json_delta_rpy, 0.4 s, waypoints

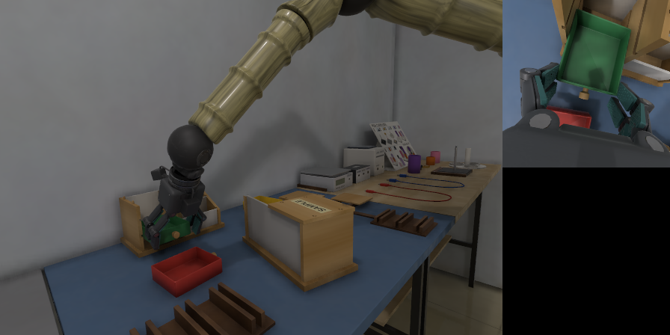R 931 40 63, 43 -22 -87, -45 -89 1, 92. Base. Camera 542 537 306, 35 -92 -16, -94 -34 -5

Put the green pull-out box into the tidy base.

{"arm": {"position": {"x": 26.9, "y": -14.0, "z": -20.3}, "rotation": {"roll": 0.0, "pitch": -0.2, "yaw": 0.2}, "grip": 0.75}}
